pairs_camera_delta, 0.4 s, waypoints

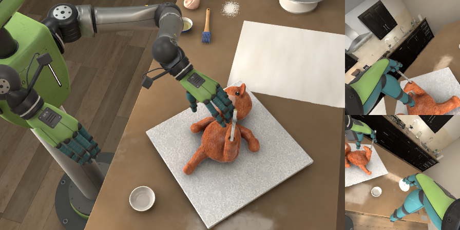R -234 64 883, 8 53 84, 88 37 -31, 96, tips 15 -12 123, 21 106 124, 4 106 125, -13 107 122, -28 104 102. L 103 1 1038, 33 68 66, -67 -32 67, 96, tips 15 12 123, 21 -105 124, 3 -105 125, -14 -104 122, -28 -104 102. Camera 1183, -8 -53 -84

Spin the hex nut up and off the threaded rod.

R: position x=+0 y=+1 z=+0 | L: position x=+24 y=-28 z=+15 rotation rx=+0.2 ry=+0.3 rz=+0.3 thumb thumb_x=+0 thumb_y=+0 thumb_z=+0 index index_x=+1 index_y=-1 index_z=+0 middle middle_x=+0 middle_y=-2 middle_z=+0 ring ring_x=+1 ring_y=-3 ring_z=-1
